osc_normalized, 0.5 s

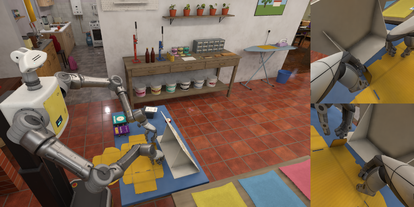R 676 -66 800, -14 2 -99, 87 49 -11, 20, tips 16 33 134, 25 69 135, 6 68 135, -11 69 131. L 653 108 854, -18 -15 -97, -98 7 17, 23, tips 16 -33 134, 25 -75 137, 6 -68 135, -11 -69 131. Base. Camera 570 -867 1821, 11 83 -54, 99 -13 0

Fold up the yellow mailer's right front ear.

[-0.001, -0.003, 0.001, 0.000, 0.000, 0.000, 0.39, 0.000, 0.000, 0.000, -0.001, -0.009, 0.000, 0.000, 0.005, 0.006, 0.000, 0.000, 0.000, 0.033, -0.177, -0.141, 0.194, -0.037, -0.363, 0.60, 0.000, 0.000, 0.000, -0.005, 0.033, -0.007, 0.000, 0.000, 0.000, 0.000, 0.000, 0.000, 0.000, 0.000, 0.000]
